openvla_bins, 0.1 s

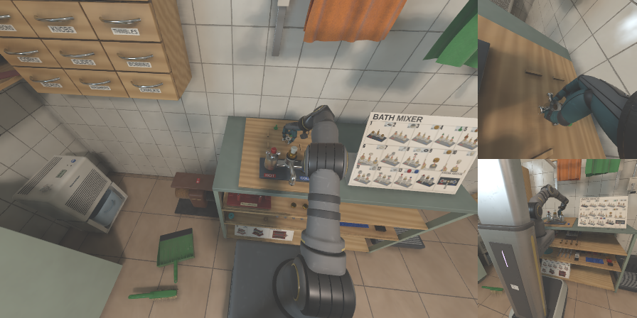R 236 -97 845, 0 64 77, -66 -58 48, 11, tips 13 21 104, 14 53 106, 5 38 53. Base. Camera 1405, 0 -63 -77

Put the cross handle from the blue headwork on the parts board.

128 130 131 128 128 128 0 128 128 128 128 128 128 128 128 128 128 128 128
